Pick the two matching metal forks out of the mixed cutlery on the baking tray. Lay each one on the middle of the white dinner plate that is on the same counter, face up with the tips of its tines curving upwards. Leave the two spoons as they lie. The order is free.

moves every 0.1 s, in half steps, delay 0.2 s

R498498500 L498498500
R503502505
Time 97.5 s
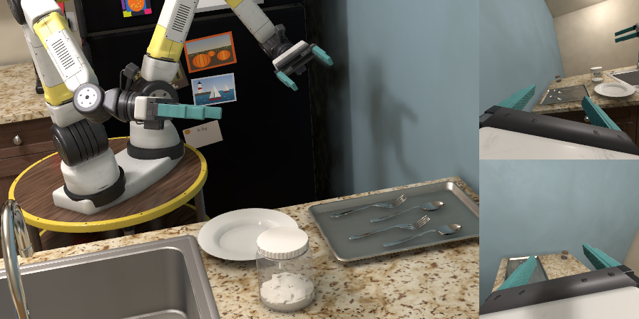C525 R473652640596507473477463410110e367600720 L535683775535507407414543471110e458610822

R511510510500500500489
R526524516501498504500
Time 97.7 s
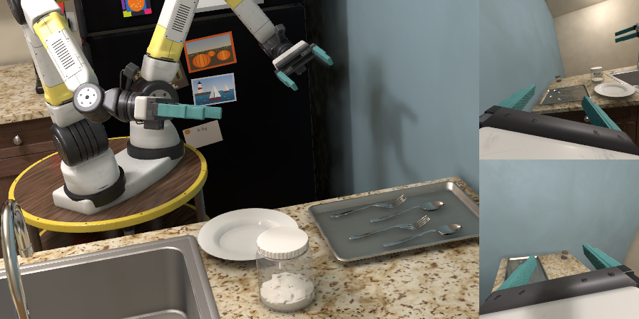C525 R474652640596507473477463410110e367600720 L535682775535507407414543471110e458610822

R541536524505498511474
R556548532507496519500
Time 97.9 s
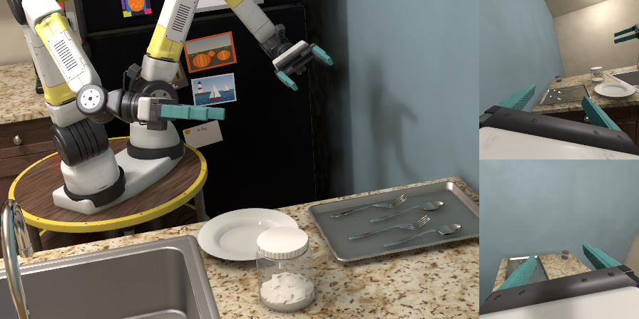C525 R476653641596508473478463410110e367600720 L535682775535507407414543471110e458610822

R567560542509494525483
R573564542510494528500
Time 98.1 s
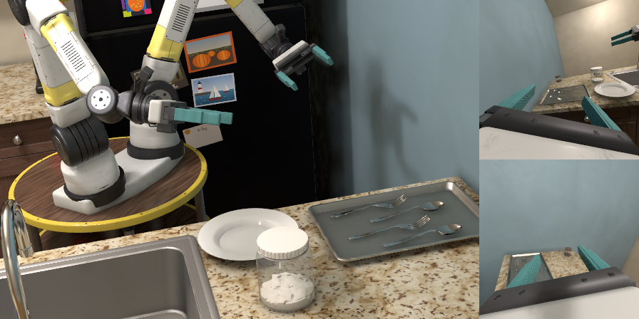C525 R482658644596514474481463409084e369600718 L535682775535507407414543471110e458610822

R573566544512494530486
R573566544512494530500
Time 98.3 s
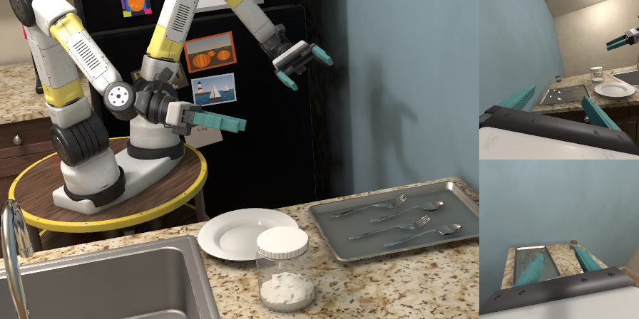C525 R490666649594524478487465407070e371600716 L535682775535507407414543471110e458610822

R573564544510494530486
R567562544510492528500
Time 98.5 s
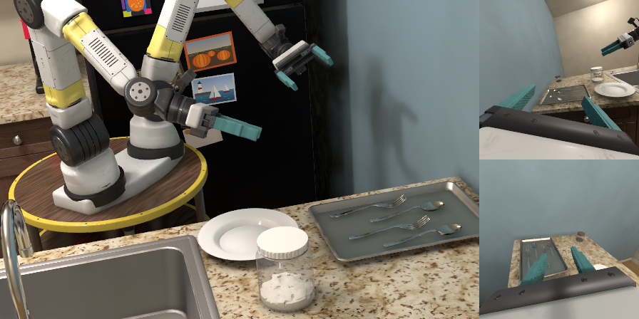C525 R498673654591536481493468405056e375601712 L535682775535507407414543471110e458610822

R561558541511494526500
R560554537509496523491e568516477
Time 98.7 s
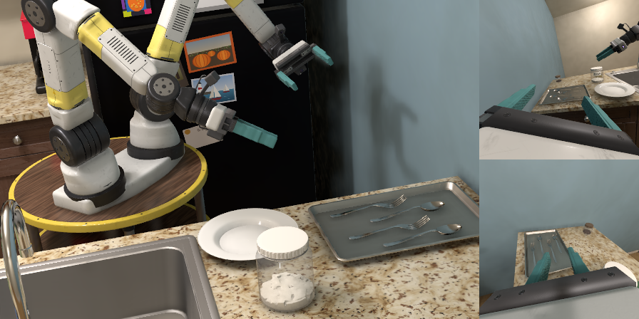C525 R507681659587547485499472404042e381602708 L535682775535507407414543471110e458610822

R560552537509496523500e582516493
R557554538509494525500e592518507
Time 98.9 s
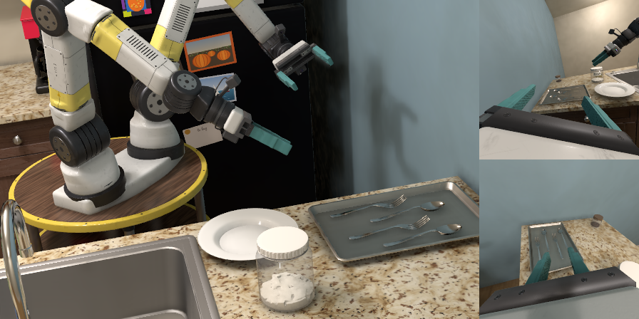C525 R514687663582556489504476403033e387604704 L535682775535507407414543471110e457610822

R559560538510494528500
R563566541510494528500
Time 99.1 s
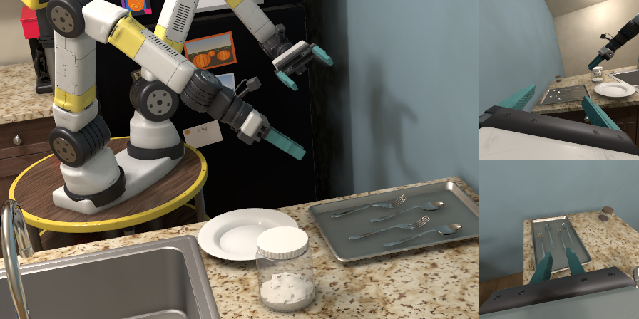C525 R521693667577563493508479402033e396605703 L535682775535507407414543471110e457610822

R565570541510494528500
R563572539512494530500
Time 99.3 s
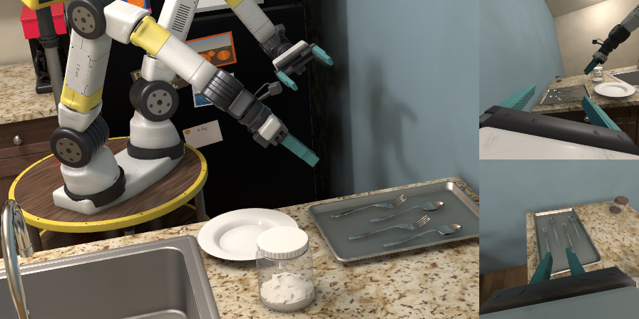C525 R528700671570572498513484402033e407608705 L535682775535507407414543471110e457610822

R562574535510494528500
R558576530509494525500
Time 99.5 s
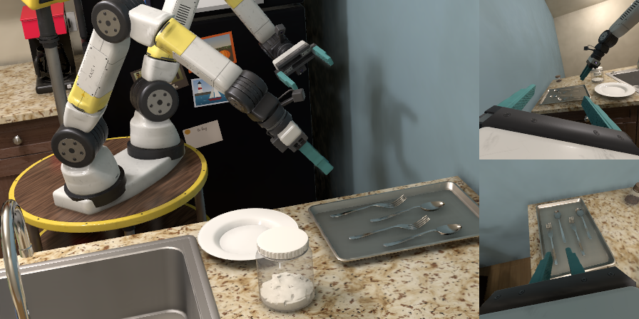C525 R536708676561579503517490402033e420612707 L535682775535507407414543471110e457610822

R549572525507496519500
R538564517505498509500
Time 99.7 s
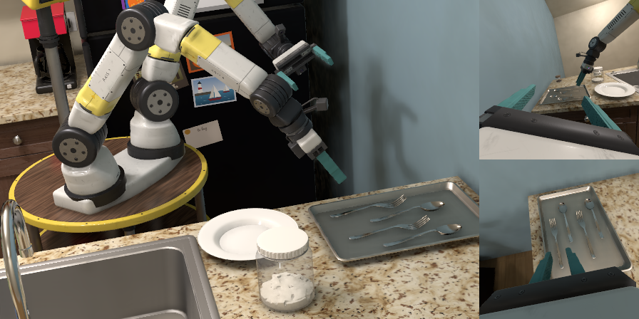C525 R543717680552585507520496402033e433620710 L535683775535507407414543471110e457610822

R525546508
R516530502
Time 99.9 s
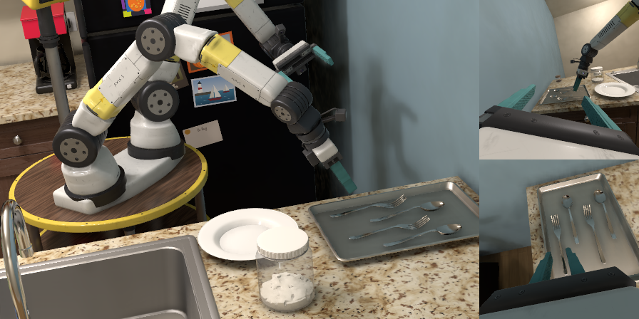C525 R549725683546588510522500402033e443628711 L535683775535507407414543471110e457610822

R506514501
hold
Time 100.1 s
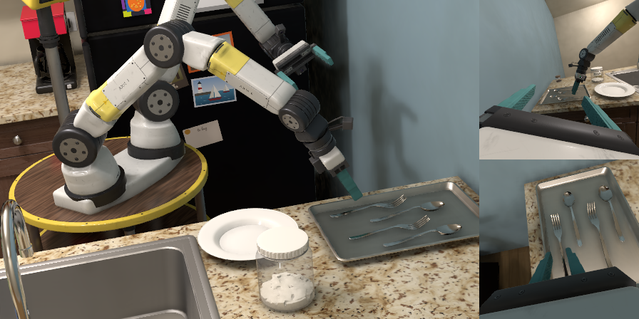C525 R552730683546588510522500402033e447632710 L535682775535507407414543471110e457610822

hold
R498498500
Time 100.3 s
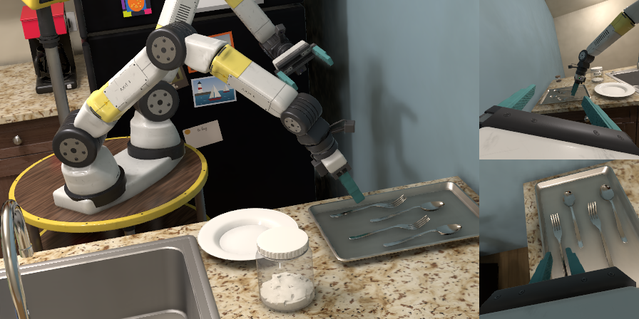C525 R552731683546588510522500402033e448633710 L535682775535507407414543471110e457610822

hold
R502506500500502500500
R508516501
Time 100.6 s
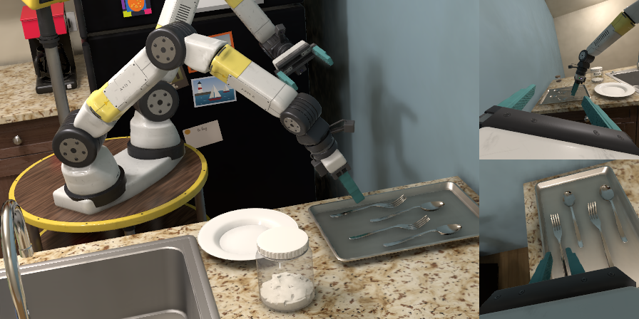C525 R552731683546588510522500402033e448633710 L535682775535507407414543471110e457610822

R514526502
R516530500500502500500
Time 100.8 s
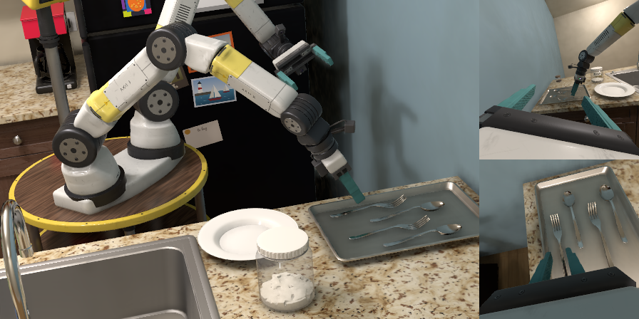C525 R553732683546588510521500402033e449634710 L535682775535507407414543471110e457610822

R514526500
R510516499 L496498501
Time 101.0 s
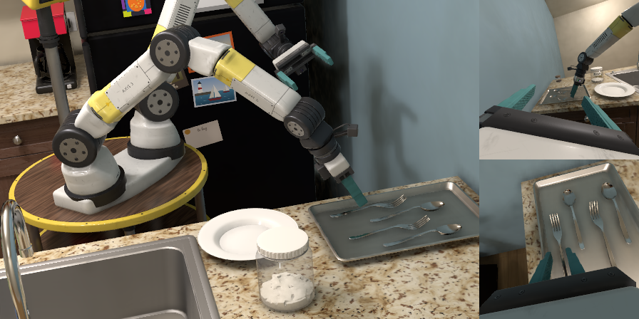C525 R555735684546588510521500402033e451636710 L535682775535507407414543471110e457610822

R504508501
hold
